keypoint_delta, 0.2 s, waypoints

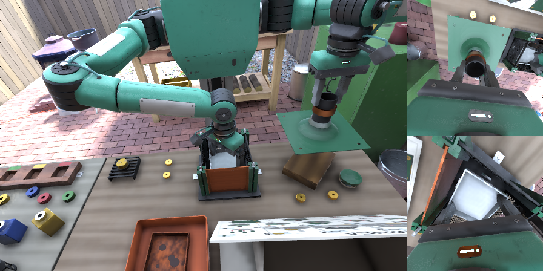R 13 495 437, 0 100 0, -68 0 73, 101. L 282 307 451, 0 100 0, -100 0 0, 44. Base. Camera 1392, -8 65 75, 99 12 0

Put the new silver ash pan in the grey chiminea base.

R500499501503500496497500503 L500498500510500500490500501 B501499500
